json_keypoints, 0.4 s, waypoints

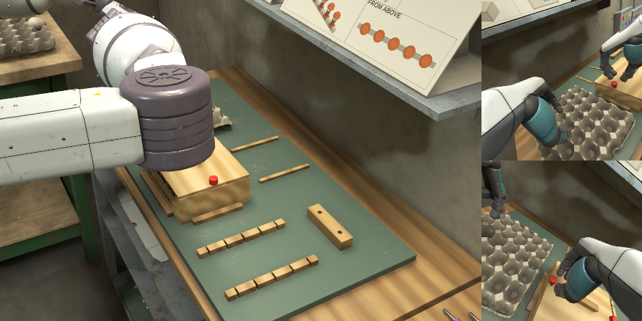R 748 62 152, 0 -1 -100, 100 -9 0, 17, tips 21 39 153, 30 76 155, 6 76 154. L 782 295 174, -4 -22 -98, -89 46 -7, 24, tips 21 -27 153, 22 -89 155, 8 -55 92. Base. Camera 258 -919 801, 47 66 -58, 83 -56 2
{"right": {"points": [747.2, 63.4, 272.4, 729.1, 63.9, 152.3, 766.1, 60.7, 152.5], "thumb": [21.4, 38.5, 152.9], "index": [29.8, 75.9, 154.7], "middle": [6.1, 76.3, 154.3]}, "left": {"points": [786.2, 320.7, 291.1, 761.9, 304.7, 172.6, 801.1, 284.5, 175.5], "thumb": [21.2, -27.1, 153.1], "index": [22.0, -89.0, 155.1], "middle": [8.5, -54.5, 92.3]}, "base": [0.0, 0.0, 0.000]}

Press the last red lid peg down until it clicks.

{"right": {"points": [746.4, 62.7, 269.6, 735.3, 63.0, 149.5, 760.2, 60.9, 149.8], "thumb": [21.6, 43.4, 152.9], "index": [29.7, 67.1, 154.8], "middle": [6.1, 68.5, 154.4]}, "left": {"points": [785.9, 320.2, 290.9, 761.9, 304.0, 172.4, 800.5, 284.2, 175.3], "thumb": [21.3, -26.9, 153.1], "index": [21.5, -88.8, 155.0], "middle": [8.1, -54.4, 92.3]}, "base": [-0.2, 0.2, 0.001]}
